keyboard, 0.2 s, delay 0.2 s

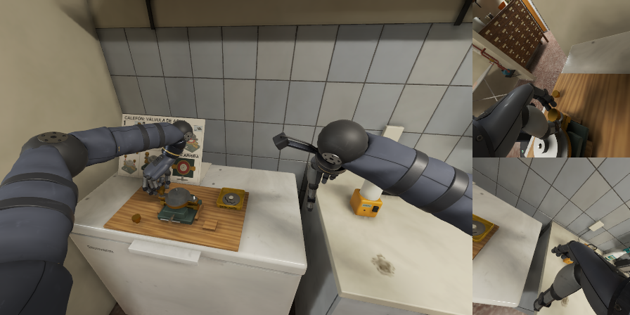R 201 333 379, 0 100 0, 40 0 91, 96, tips 15 -12 123, 21 106 124, 4 106 125, -13 107 122, -28 104 102. L -271 438 515, 0 100 0, 80 0 60, 27, tips 15 -26 125, 24 -68 125, 7 -68 126, -10 -40 66, -21 -39 59. Base. Camera 555, 0 52 86, 100 0 0

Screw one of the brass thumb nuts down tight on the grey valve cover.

L> x6 index 0 4 0 middle 0 -2 -1
